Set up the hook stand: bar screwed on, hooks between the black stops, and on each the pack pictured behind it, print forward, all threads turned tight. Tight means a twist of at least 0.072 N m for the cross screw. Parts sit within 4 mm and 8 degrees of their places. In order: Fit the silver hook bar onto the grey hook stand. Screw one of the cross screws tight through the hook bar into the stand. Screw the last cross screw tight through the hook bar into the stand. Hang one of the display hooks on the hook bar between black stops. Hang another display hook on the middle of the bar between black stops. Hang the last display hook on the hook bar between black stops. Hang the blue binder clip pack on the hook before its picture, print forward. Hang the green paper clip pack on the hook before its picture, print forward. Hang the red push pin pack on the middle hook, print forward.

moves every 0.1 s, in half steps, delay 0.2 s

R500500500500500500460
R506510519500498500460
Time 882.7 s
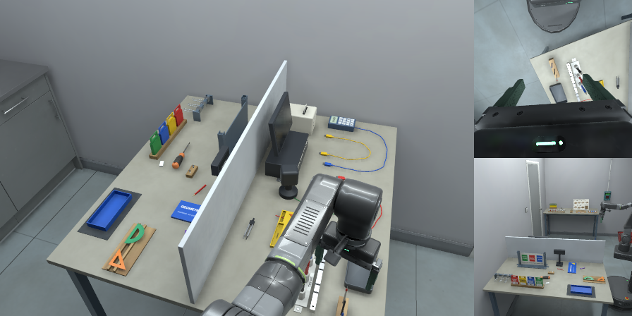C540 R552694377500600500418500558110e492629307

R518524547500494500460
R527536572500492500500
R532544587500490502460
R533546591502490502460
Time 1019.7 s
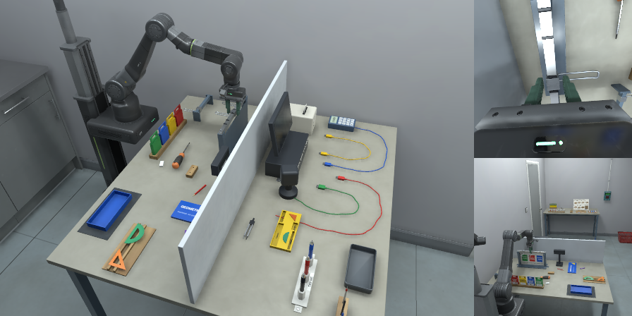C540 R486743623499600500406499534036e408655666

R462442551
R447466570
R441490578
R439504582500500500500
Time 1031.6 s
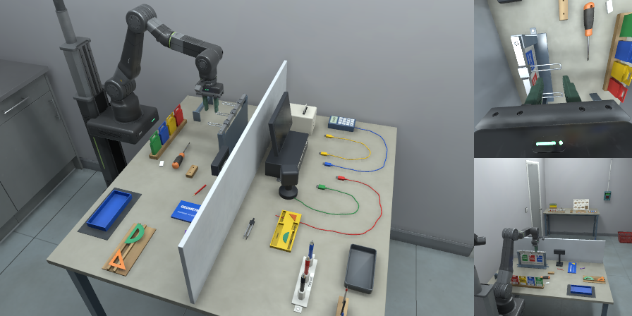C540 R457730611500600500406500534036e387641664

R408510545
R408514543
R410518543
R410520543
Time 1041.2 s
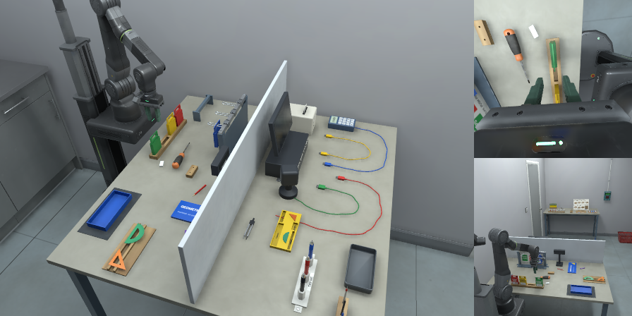C540 R394748619500600500406500534036e353630676

hold
R498498502
R500504502
R500530502
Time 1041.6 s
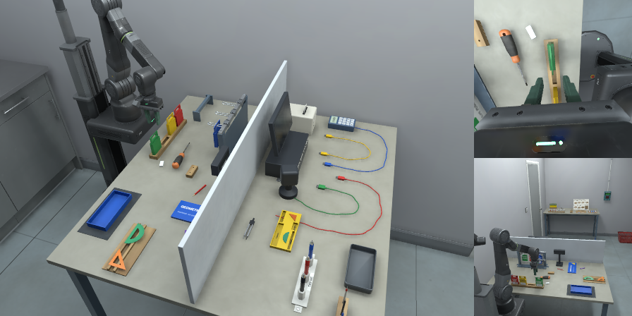C540 R393750619500600500406500534036e354630676

R500554500
R502562500
R500558500
R500550500
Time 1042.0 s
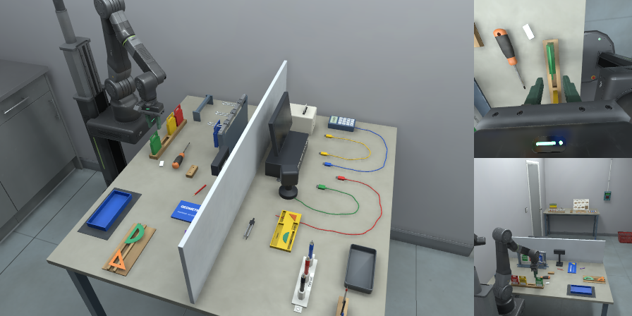C540 R393760619500600500406500534036e360632670

R500546502
R500544502
R500540500
R498524500
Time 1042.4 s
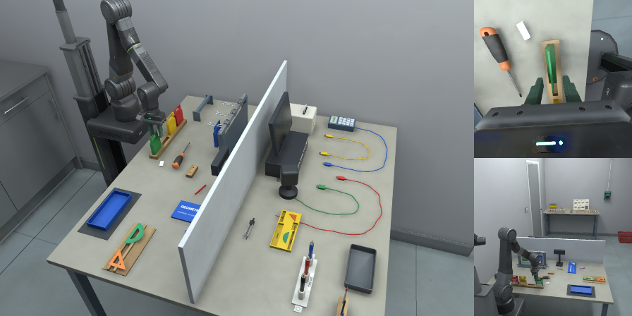C540 R394770619500600500406500534036e368635663

R498506502
hold
R500498502500500500477
hold
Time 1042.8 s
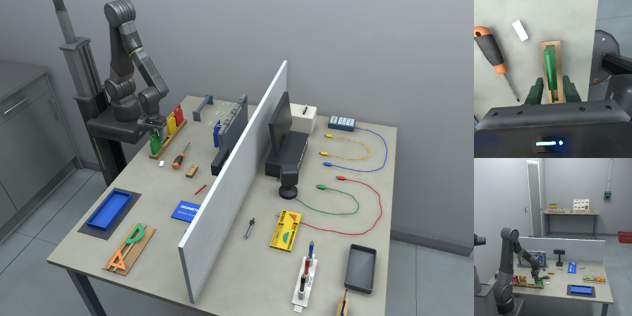C540 R394773619500600500406500534036e371636661

hold
hold
hold
hold
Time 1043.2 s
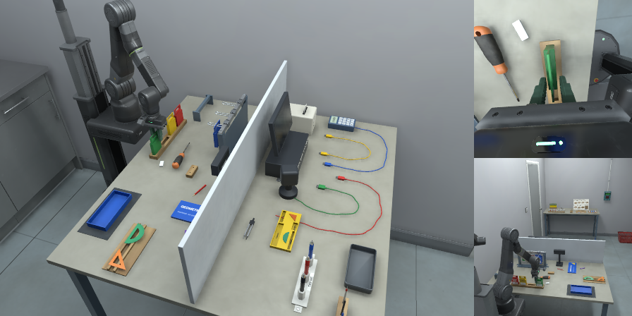C540 R394773619500600500406500534015e371636661

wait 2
R498476502
R502452500
R512434496
R530428493
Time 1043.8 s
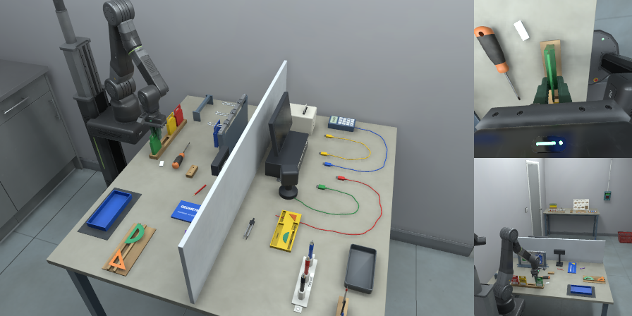C540 R394768618500600500406500534015e367634664

R560444498
R586466507
R593484531
R588492557
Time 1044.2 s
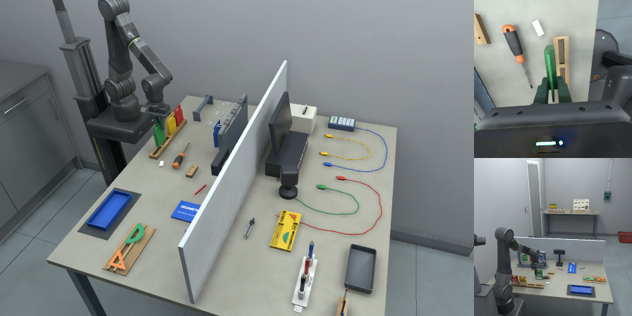C540 R406756618500600500406500534015e365633669

R581496571
R579498575
R579498575
R579498575
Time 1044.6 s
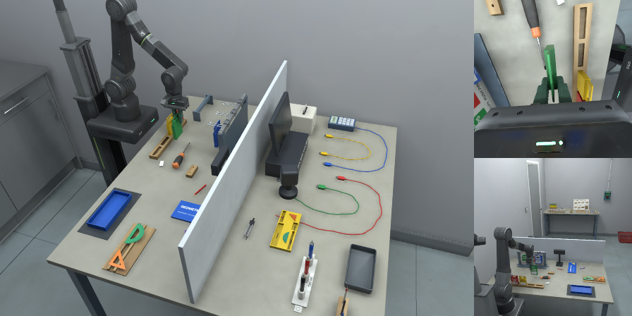C540 R425755632499600500406499534015e372634674

R579498573
R579498573
R579498573
R579498571
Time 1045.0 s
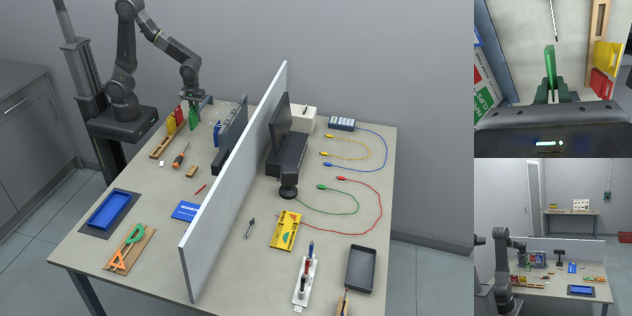C540 R443755648499600500406500534015e380636679

R588498555
R593498533
R582498509
R564498492
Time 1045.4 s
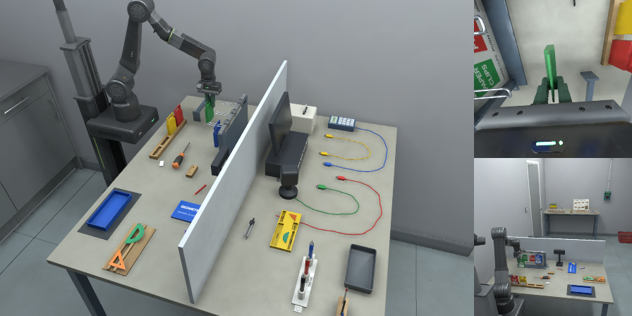C540 R463755660499600500406500535015e392641683

R534498491
R508498496
hold
hold
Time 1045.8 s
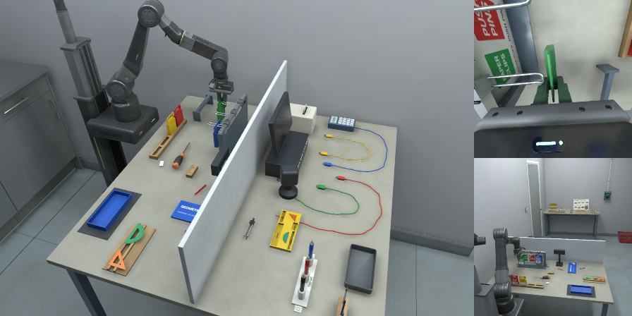C540 R472755659500600500406500534015e398645682

hold
hold
hold
R498500498
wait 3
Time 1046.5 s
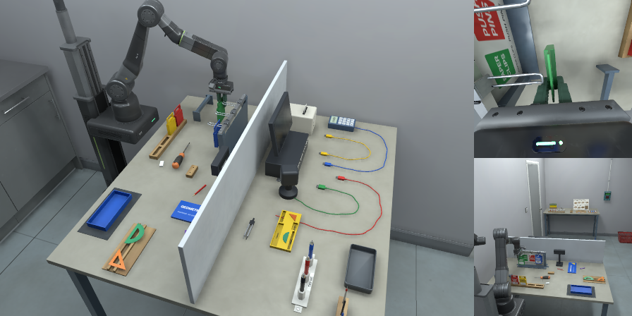C540 R472755658500600500406500534015e398645682

R508496498
R518496495
R522502493
R522504493
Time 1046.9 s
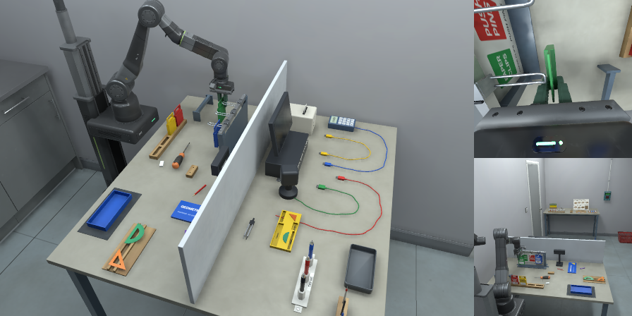C540 R474755658500600500406500534015e400646681

R522502493
R520502491
R522500491
R522500491
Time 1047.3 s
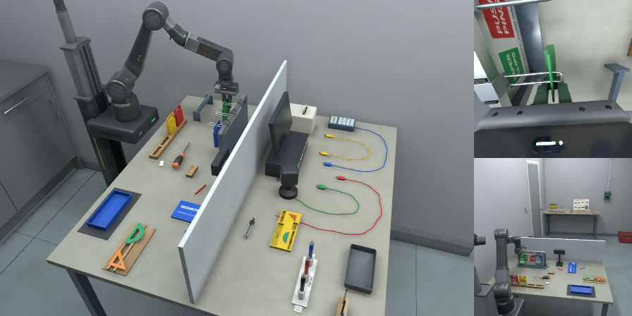C540 R479756656500600500406500534015e404649680

R520502491
R518502491
R510502496
hold
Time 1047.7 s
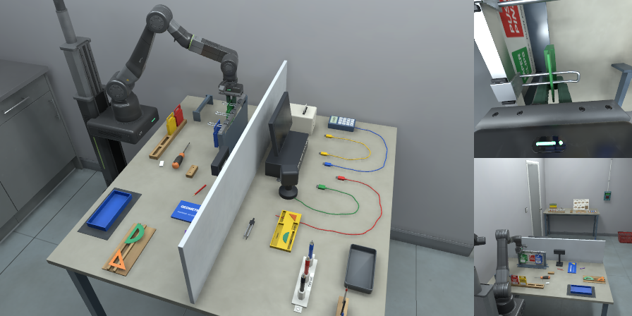C540 R484756654500600500406500534015e408652679

hold
hold
R498498498500500500515
hold
hold
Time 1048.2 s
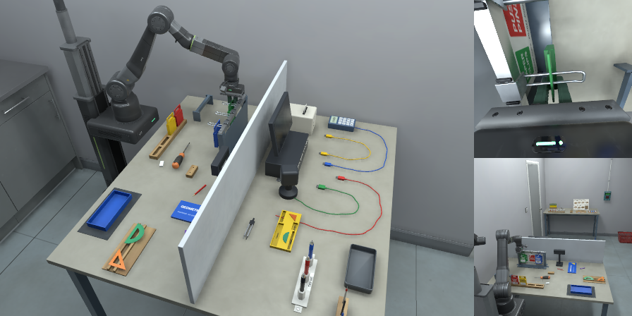C540 R485757654500600500406500534015e408652679

hold
hold
hold
hold
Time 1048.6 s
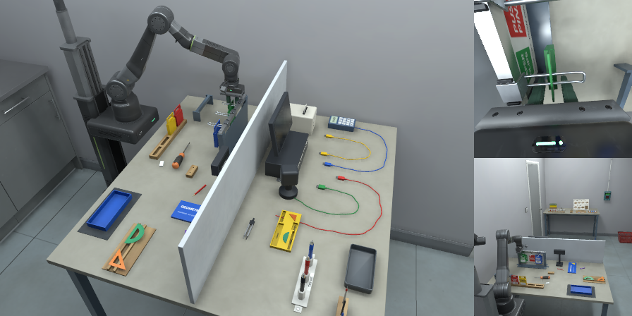C540 R485757654500600500406500534030e408652679

hold
R498466502
R498432502
R498410500
R494404500500500500506
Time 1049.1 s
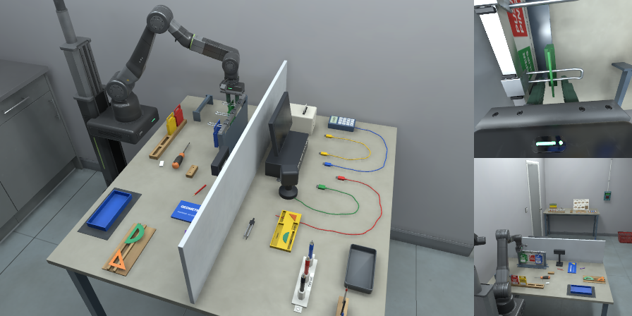C540 R485749654500600500406500534030e405650680

R474412507
R447428516
R423458523
R407486529
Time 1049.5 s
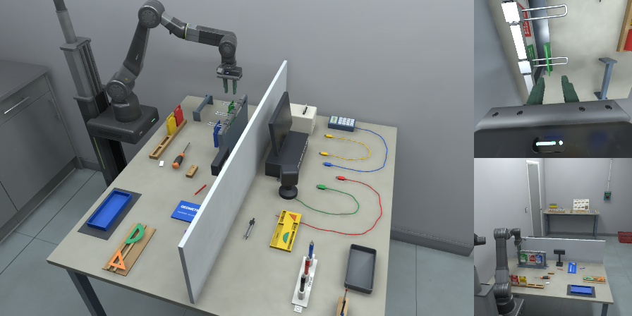C540 R479731656500600500406500534036e395643681

R401502530
R401506530
R403510530
R403516530
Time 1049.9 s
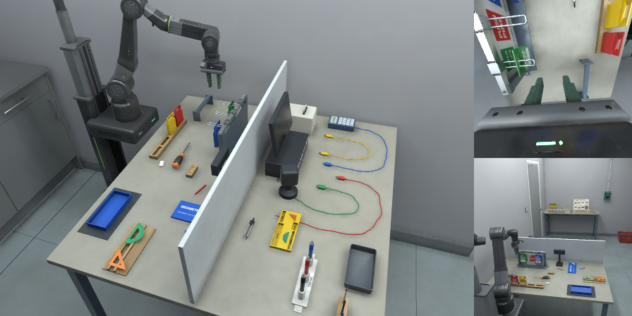C540 R459730662500600500406500534036e376634685

R405520531
R405524531
R405528529
R407530529
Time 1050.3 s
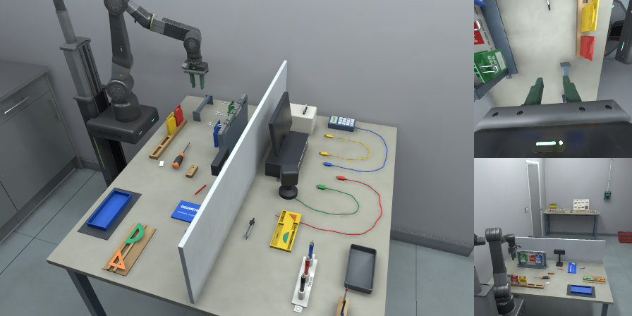C540 R438735669500600500406500534036e359630687

R411536527
R419544525
R443550518
R472548509
